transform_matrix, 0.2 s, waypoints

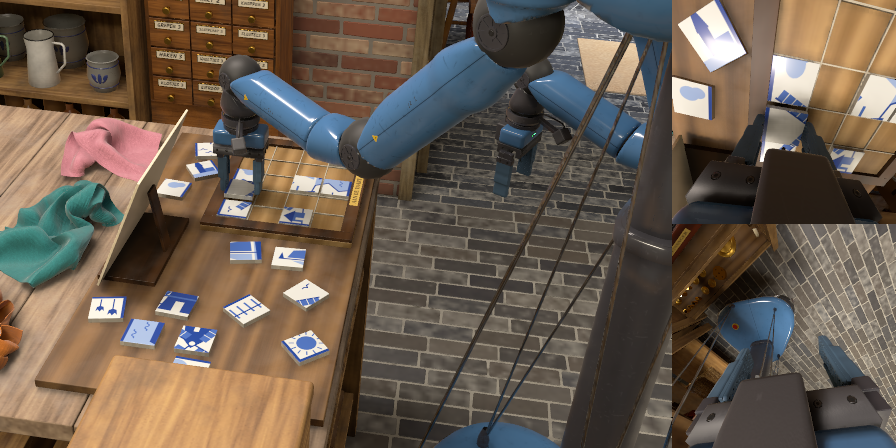R 220 -230 61, 0 0 -100, 0 -100 0, 94. L 621 115 55, 0 0 -100, -89 -45 0, 54. Base. Camera -351 1268 983, 45 -69 -56, -82 -57 5
right matrix: 1.000 0.001 0.001 0.220 0.001 -1.000 0.000 -0.230 0.001 0.000 -1.000 0.061; gripper: 0.094
left matrix: 0.452 -0.892 -0.002 0.621 -0.892 -0.452 0.000 0.115 -0.001 0.001 -1.000 0.055; gripper: 0.054
base: 0.000 0.000 0.000

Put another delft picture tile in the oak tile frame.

left matrix: 0.452 -0.892 -0.001 0.621 -0.892 -0.452 0.000 0.115 -0.001 0.001 -1.000 0.049; gripper: 0.044
